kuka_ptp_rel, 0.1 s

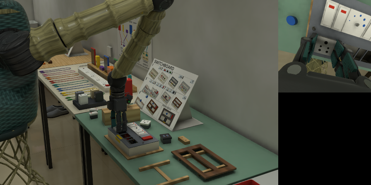R joints 116 27 29 129 -102 -38 107, 523 -149 68, 1 0 -100, -22 -98 0, 46. Torso joints 833. Base. Camera -431 -1472 789, 60 73 -32, 77 -64 -2

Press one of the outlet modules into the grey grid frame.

PTP_REL {A1 -0.02, A2 -0.09, A3 0.06, A4 0.00, A5 -0.18, A6 -0.06, A7 0.23}
GRIP(55.8)
